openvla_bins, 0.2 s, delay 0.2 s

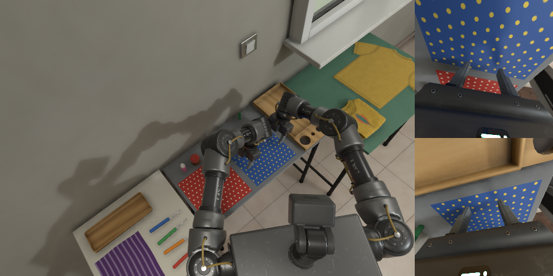R 330 -7 1437, -8 63 78, 60 65 -46, 61. L 173 109 1393, -8 62 78, 61 65 -46, 61. Base. Camera 2083, -12 -50 -86

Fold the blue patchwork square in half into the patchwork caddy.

129 132 133 128 128 128 142 128 131 134 128 129 129 142 128 128 128
